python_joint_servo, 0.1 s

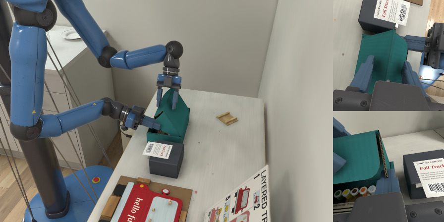R joints -37 -26 109 -76 -58 88, 426 -187 112, 89 -36 -27, -37 -93 1, 2. L joints -30 27 84 31 -106 -71, 470 -135 172, -22 -45 -87, -93 37 4, 54. Torso joints 728. Base. Camera 308 -1108 853, 13 80 -59, 99 -17 0
right.servo_j([-0.640, -0.457, 1.898, -1.329, -1.012, 1.540])
right.gripper.move(0.002)
left.servo_j([-0.521, 0.467, 1.473, 0.541, -1.858, -1.239])
left.gripper.move(0.054)
torso.move(0.728)
base.move(0.000, 0.000, 0.000)

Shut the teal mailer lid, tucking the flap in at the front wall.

right.servo_j([-0.638, -0.452, 1.899, -1.318, -1.018, 1.525])
right.gripper.move(0.017)
left.servo_j([-0.521, 0.466, 1.466, 0.540, -1.853, -1.238])
left.gripper.move(0.053)
